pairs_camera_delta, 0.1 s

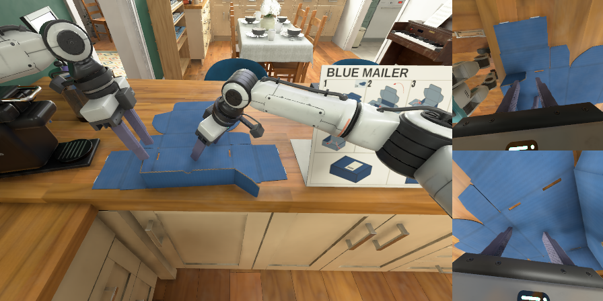R -66 -9 589, -37 44 82, -59 57 -57, 84. L -215 -8 497, 21 68 70, -6 -71 70, 44. Base. Head 0 45. Camera 428, 0 -71 -71

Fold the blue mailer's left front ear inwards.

R: position x=+5 y=+15 z=+11 rotation rx=-1.2 ry=+0.8 rz=-1.5 grip=+1 | L: position x=-3 y=-7 z=+0 rotation rx=-0.4 ry=-0.2 rz=-0.2 grip=+1 | base forward=+0 left=+0 turn_left=+0.0
